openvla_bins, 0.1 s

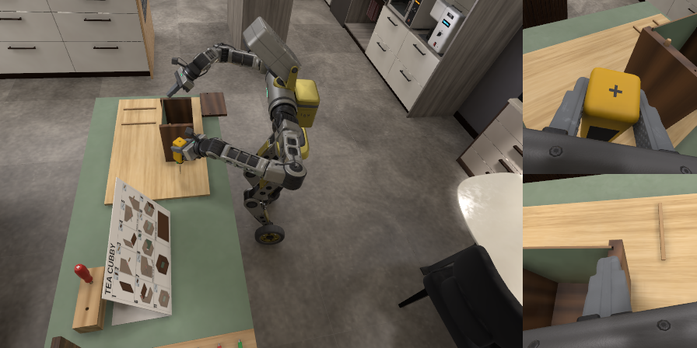R -417 -364 1405, -75 60 28, -39 -74 55, 0. L -328 -114 1226, -79 -12 60, 53 -62 58, 42. Base. Camera 2019, 11 -63 -77

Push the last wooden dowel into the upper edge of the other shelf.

129 124 124 128 128 128 1 128 128 128 128 128 128 74 128 128 128
